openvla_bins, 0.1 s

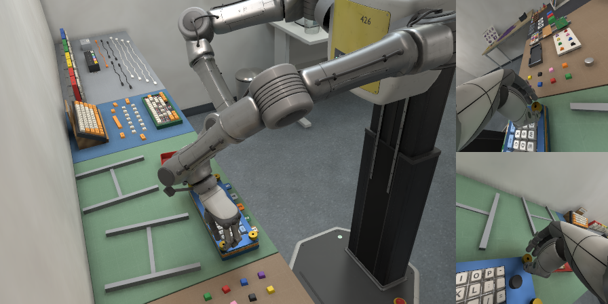R -118 90 1270, 6 82 57, -97 -8 23, 22, tips 15 31 135, 26 70 136, 7 69 135, -12 46 60. L -14 235 1048, 6 82 57, -72 -36 60, 22, tips 15 -31 134, 25 -69 135, 7 -69 136, -12 -47 60. Base. Camera 854, -7 -82 -57

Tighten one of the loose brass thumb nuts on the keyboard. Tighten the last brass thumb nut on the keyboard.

128 128 128 125 94 105 79 128 129 128 127 127 128 128 128 128 129 127 130 129 128 128 125 94 105 70 128 128 128 128 128 128 128 126 128 128 128 130 128 128 128
